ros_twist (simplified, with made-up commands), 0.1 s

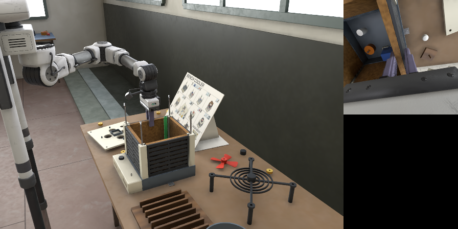R 634 -133 175, 0 0 -100, 0 100 0, 17. Base. Camera 231 -1260 725, 38 84 -40, 91 -42 -2

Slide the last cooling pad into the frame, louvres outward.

twist: {linear: {x: 0.000, y: 0.000, z: 0.000}, angular: {x: 0.00, y: 0.00, z: 0.00}}
gripper: {position: 0.032}
cmd_vel: {linear: {x: 0.000, y: 0.000}, angular: {z: 0.00}}
